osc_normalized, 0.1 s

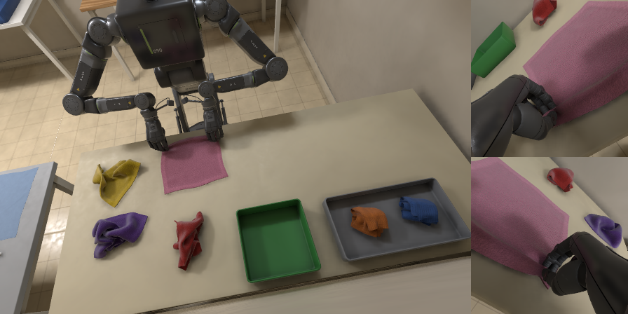R 332 -121 16, 9 1 -100, 99 6 9, 0, tips 16 45 121, 20 61 126, 4 58 125, -13 52 121, -28 54 109. L 330 102 15, 5 -1 -100, -100 5 -5, 0, tips 17 -45 120, 21 -61 125, 4 -60 124, -12 -57 122, -28 -60 110. Base. Camera 976 201 910, -50 -1 -87, 16 98 -10

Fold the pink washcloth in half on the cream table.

[0.000, 0.000, 0.000, 0.000, 0.000, 0.000, 1.00, 0.000, 0.000, 0.000, 0.000, 0.000, 0.000, 0.000, 0.000, 0.000, 0.000, 0.000, 0.000, 0.000, 0.000, 0.000, 0.003, 0.002, 0.004, 0.000, 0.000, 0.000, 1.00, 0.000, 0.000, 0.000, 0.000, 0.007, -0.001, 0.000, 0.000, 0.000, 0.000, 0.007, 0.000, 0.000, 0.000, 0.000, 0.000, 0.000, 0.000]
